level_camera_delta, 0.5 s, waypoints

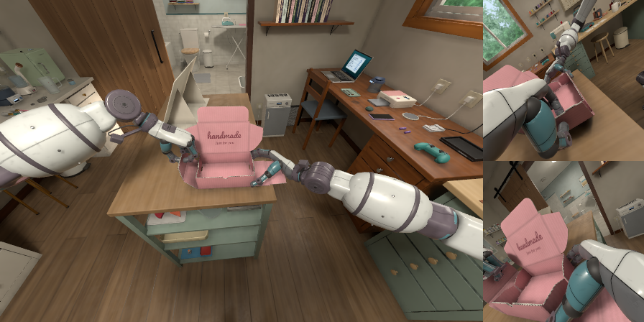R 42 495 434, -91 41 -6, -7 -1 100, 119, tips 23 -17 149, 30 132 148, 6 132 155. L -202 436 420, 8 100 1, -99 8 -8, 0, tips 25 -38 134, 29 -56 132, 9 -56 79. Base. Head -6 46. Camera 524, 0 72 70, 100 0 0

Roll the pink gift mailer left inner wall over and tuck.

R500501500499500500494t497513502i500494502m500478501 L563497505497500538500t501484491i503514488m500500500 E499500
